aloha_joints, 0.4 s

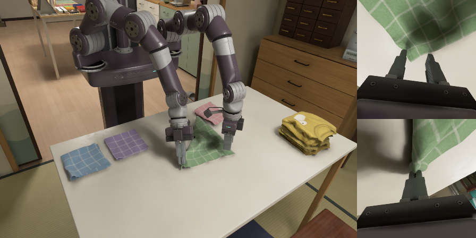R joints -28 40 49 65 94 -24 -30, 538 -36 809, 52 -19 -84, 61 77 20, 2. L joints -3 66 -4 83 -5 32 45, 558 169 820, 5 4 -100, -62 79 0, 42. Torso joints 713. Base. Camera 1063 -414 1420, -69 47 -56, 54 84 4
[-0.059, 1.150, -0.073, 1.452, -0.079, 0.562, 0.791, 0.45, -0.495, 0.701, 0.853, 1.141, 1.644, -0.425, -0.524, 0.02, 0.713, 0.000, 0.000, 0.000]

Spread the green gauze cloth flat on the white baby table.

[-0.060, 1.164, -0.074, 1.427, -0.057, 0.569, 0.575, 0.45, -0.495, 0.701, 0.853, 1.141, 1.645, -0.425, -0.523, 0.00, 0.713, 0.000, 0.000, 0.000]
